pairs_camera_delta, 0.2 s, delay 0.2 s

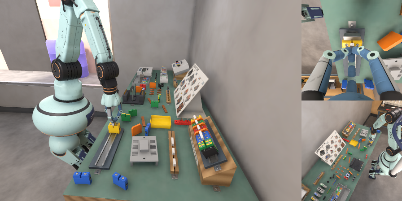R -190 95 747, -2 90 44, 83 26 -50, 1, tips 0 -8 147, 7 4 147, -8 5 147. Base. Camera 1328, 1 -90 -44

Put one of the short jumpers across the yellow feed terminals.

position x=+0 y=+18 z=+9 grip=-1 thumb thumb_x=+0 thumb_y=+4 thumb_z=-1 index index_x=-6 index_y=-3 index_z=-2 middle middle_x=+5 middle_y=-3 middle_z=-2
